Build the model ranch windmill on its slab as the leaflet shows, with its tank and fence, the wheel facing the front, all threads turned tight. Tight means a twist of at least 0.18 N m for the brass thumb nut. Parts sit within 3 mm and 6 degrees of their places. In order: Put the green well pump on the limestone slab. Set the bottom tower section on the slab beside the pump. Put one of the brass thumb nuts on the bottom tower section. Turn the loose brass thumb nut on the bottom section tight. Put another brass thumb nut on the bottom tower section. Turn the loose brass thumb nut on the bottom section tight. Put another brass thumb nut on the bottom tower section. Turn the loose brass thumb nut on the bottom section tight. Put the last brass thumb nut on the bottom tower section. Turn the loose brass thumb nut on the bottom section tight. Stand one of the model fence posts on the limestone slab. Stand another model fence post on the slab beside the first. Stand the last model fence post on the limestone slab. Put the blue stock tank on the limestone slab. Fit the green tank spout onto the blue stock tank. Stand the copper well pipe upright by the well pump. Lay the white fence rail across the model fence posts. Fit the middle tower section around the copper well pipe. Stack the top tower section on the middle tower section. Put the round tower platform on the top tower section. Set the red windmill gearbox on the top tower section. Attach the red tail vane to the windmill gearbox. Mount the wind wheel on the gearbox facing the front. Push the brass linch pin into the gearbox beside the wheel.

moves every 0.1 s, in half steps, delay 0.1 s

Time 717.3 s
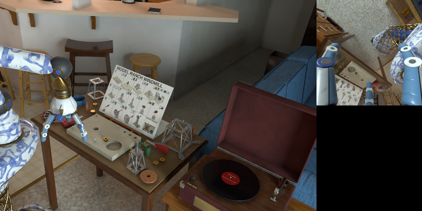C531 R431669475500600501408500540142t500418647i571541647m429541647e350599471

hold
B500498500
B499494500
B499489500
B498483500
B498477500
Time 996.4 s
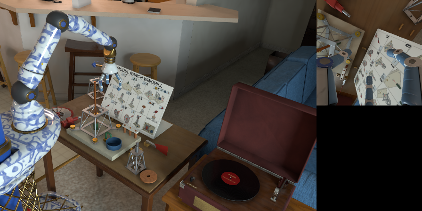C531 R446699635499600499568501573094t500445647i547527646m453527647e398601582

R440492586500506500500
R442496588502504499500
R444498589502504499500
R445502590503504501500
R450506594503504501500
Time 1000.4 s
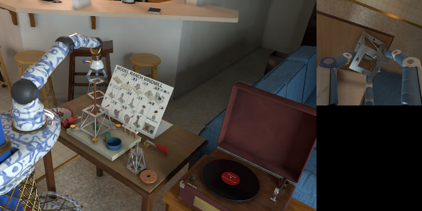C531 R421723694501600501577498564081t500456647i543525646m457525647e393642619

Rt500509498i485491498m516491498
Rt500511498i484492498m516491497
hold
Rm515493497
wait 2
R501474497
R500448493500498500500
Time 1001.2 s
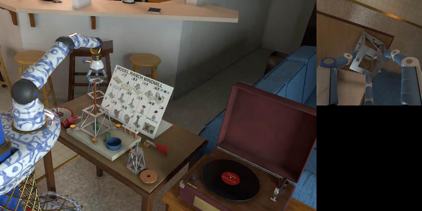C531 R421721694501600501577498564075t500458646i542523646m459522646e393641618

R500426477500496500500
R501414460500496500500i484494497m516495497
R501408445500496500500
R502410435498494501500
R505414431498494501500
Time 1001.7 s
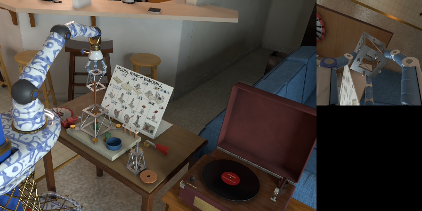C531 R421700682501600502574498567075t500459646i542523646m459523646e391620608

R504414427498496501500
R505416424498496501500
R506420423497496499500
R508422422497496499500i483495497m516495497
R507422420
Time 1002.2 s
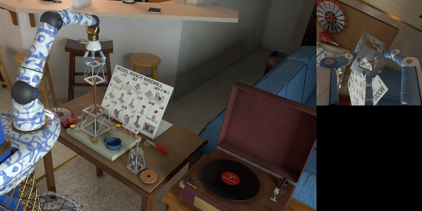C531 R422678662502600502571497570075t500459646i542523646m459523646e387601589

R508422418498496501500
R509426419
R509428417497496502500m517496497
R513428414
R516430415497496499500
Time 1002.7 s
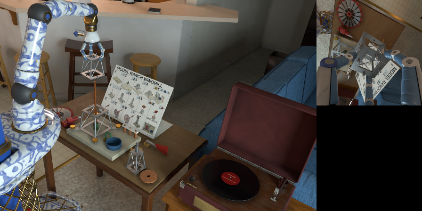C531 R424659640501600502569498572075t500459646i542524646m459524646e382591569

R517434414497496499500
R518436411498496501500
R520440410498496501500
R524446405498496501500t500506499i483495497
R525452404497494499500
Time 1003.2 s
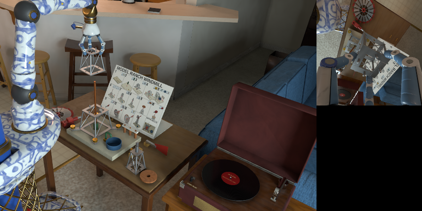C531 R428643616501600502566498575075t500459646i542524646m459524646e376586553

R531462401497494499500
R533474405498494501500
R532496414498494501500
R529516428497492499500
R518540453497494499500
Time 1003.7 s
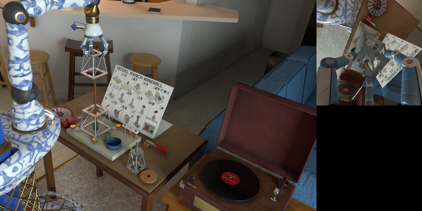C531 R436639592501600502561498579075t500459646i542524646m459524646e371585543

R508560479t500505499i482496497
R503580493m517496497
R502596499i483496497
R502604499
R500600500
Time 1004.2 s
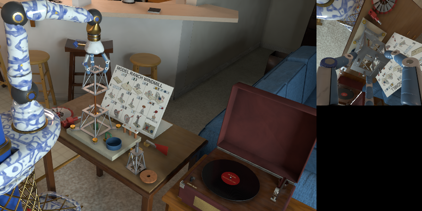C531 R437662589501600501560499580075t500459646i542524646m459524646e372585543

R498590501
R500576500
R500558500
R500538500
R499518498t500504499i482496497
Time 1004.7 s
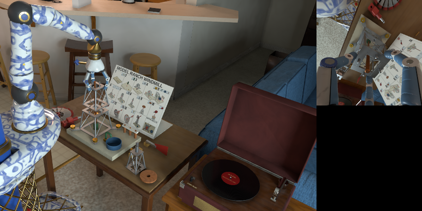C531 R437681589501600501560499580075t500459646i542524646m459524646e375586548

R499504498m517496497
R500498500
R501498502500498500500m517497497
hold
hold
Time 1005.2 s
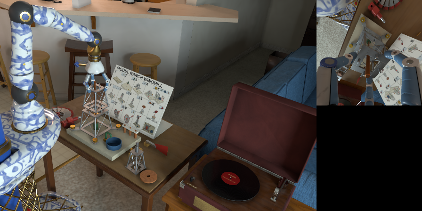C531 R437682589501600501559499580075t500459646i541525646m459525646e376586548

hold
R499500498
R497504495502500499500
R496506493
R497504495503500501500
R498502497
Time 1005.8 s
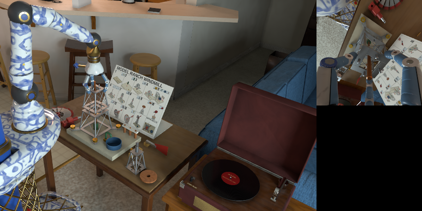C531 R436683588501600502559498580075t500459646i541525646m459525646e375586547

R499502498
R499502498
R500504500
R500504500
R500504500
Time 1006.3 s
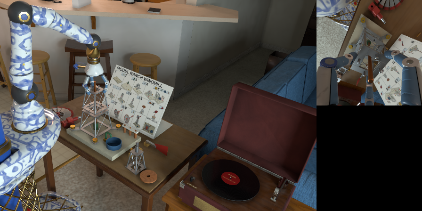C531 R436684588501600502559497580075t500460646i541525646m459525646e375586547

R500504500
R498506501
R497506499
R499506498
R500506500
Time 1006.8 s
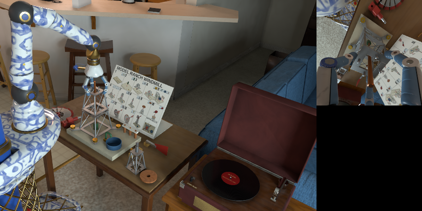C531 R436686588501600502559497580075t500460646i541525646m459525646e376586548

R500508500t500503500i483495497
hold
hold
R500500500
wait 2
Rt500502500i491498499m509498499
Rt500501500i499500500m500500501
Rt500499500i501500500m499500500
Rt500498500i501501500m499501500
Rt500497500i502501500m499501500
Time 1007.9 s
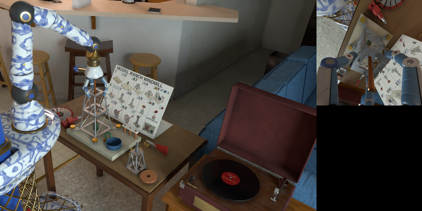C531 R436687588501600502559497580080t500457647i543526646m456525647e376586548

Rt500497500i502502500m498502500
Rt500488500i507504500m493505500
Ri506503500m494504500
Ri503501500m496502500
Ri499499500m500499500
Rm502498500
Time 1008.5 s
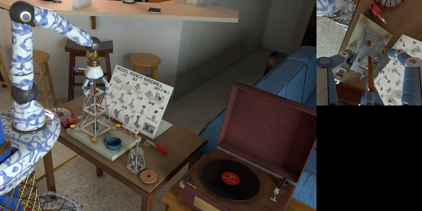C531 R436687588501600502559497580095t500446647i548528647m451528647e376586548

hold
R500488500
R500466500
R499446498
R499430498
R500426500
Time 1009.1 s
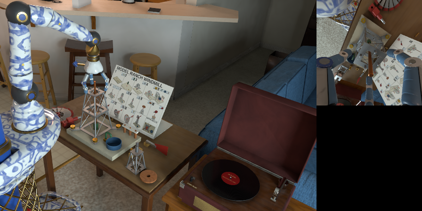C531 R436677588501600503559497580094t500446647i547528647m453527647e373585544

R500432500
R500446500
R500458500
R500474500
R500490500
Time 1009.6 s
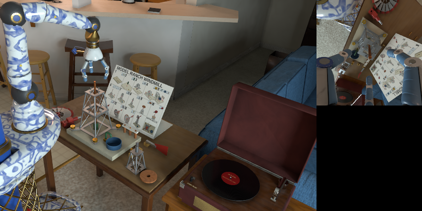C531 R436663588501600503559497580094t500446647i547528647m453527647e370585541

hold
hold
hold
B497497500
B491490500
B484483500
